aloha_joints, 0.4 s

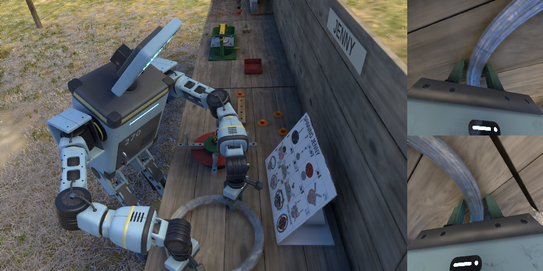R joints 116 43 -104 73 -86 78 29, 601 -337 866, 0 0 -100, 1 -100 0, 46. L joints 117 -3 -108 51 102 -76 53, 598 -13 863, 0 -1 -100, 1 -100 1, 46. Torso joints 412. Base. Camera 992 -655 1811, -49 61 -62, 81 58 -8
[2.034, -0.044, -1.886, 0.898, 1.788, -1.326, 0.926, 0.42, 2.032, 0.749, -1.809, 1.270, -1.496, 1.353, 0.501, 0.42, 0.412, 0.000, 0.000, 0.000]

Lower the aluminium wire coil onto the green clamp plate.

[2.036, -0.048, -1.888, 0.896, 1.787, -1.330, 0.928, 0.08, 2.032, 0.749, -1.809, 1.270, -1.496, 1.353, 0.502, 0.07, 0.412, 0.000, 0.000, 0.000]
